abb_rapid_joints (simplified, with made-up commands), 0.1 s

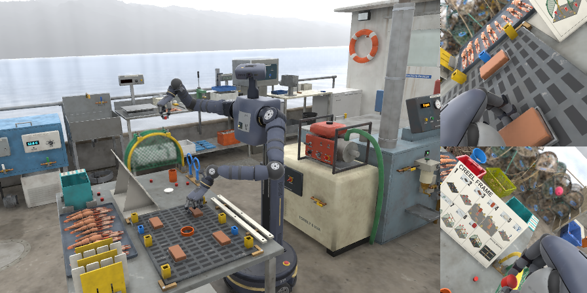R joints 87 67 -51 112 79 -94 35, 501 -319 426, 0 0 -100, 100 9 0, 5, tips 15 33 124, 15 61 125, 7 45 64, -10 41 58, -22 41 52. L joints 36 39 -50 94 27 -62 41, 591 223 35, 1 2 -100, -100 5 -1, 39, tips 15 -19 124, 23 -73 126, 6 -73 125, -10 -43 56, -22 -41 51. Torso joints 792. Base. Camera 1231 1576 829, -49 -82 -29, -85 52 -3
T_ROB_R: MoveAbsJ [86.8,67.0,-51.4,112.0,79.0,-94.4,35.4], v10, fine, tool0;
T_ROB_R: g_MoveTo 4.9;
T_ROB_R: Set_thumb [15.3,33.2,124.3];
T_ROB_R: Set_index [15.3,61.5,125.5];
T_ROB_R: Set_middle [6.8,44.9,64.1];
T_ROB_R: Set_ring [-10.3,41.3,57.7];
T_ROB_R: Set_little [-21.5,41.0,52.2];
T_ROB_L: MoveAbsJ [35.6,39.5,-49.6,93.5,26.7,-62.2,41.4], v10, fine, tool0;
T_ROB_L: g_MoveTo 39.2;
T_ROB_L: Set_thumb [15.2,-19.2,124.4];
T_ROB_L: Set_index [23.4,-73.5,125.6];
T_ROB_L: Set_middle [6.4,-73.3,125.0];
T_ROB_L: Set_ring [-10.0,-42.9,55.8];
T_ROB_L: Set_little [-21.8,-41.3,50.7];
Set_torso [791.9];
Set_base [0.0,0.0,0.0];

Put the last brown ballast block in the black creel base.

T_ROB_R: MoveAbsJ [86.9,66.8,-51.4,112.0,78.9,-94.5,35.4], v10, fine, tool0;
T_ROB_R: g_MoveTo 0.0;
T_ROB_R: Set_thumb [15.1,40.6,122.4];
T_ROB_R: Set_index [16.3,53.7,123.4];
T_ROB_R: Set_middle [6.8,44.9,64.0];
T_ROB_R: Set_ring [-10.5,41.5,57.6];
T_ROB_R: Set_little [-20.7,40.1,52.6];
T_ROB_L: MoveAbsJ [35.7,39.4,-49.7,93.1,27.1,-62.2,41.1], v20, fine, tool0;
T_ROB_L: g_MoveTo 26.1;
T_ROB_L: Set_thumb [15.2,-18.2,124.4];
T_ROB_L: Set_index [23.4,-74.5,125.6];
T_ROB_L: Set_middle [6.4,-74.3,125.0];
T_ROB_L: Set_ring [-10.3,-42.3,56.0];
T_ROB_L: Set_little [-21.1,-40.4,51.4];
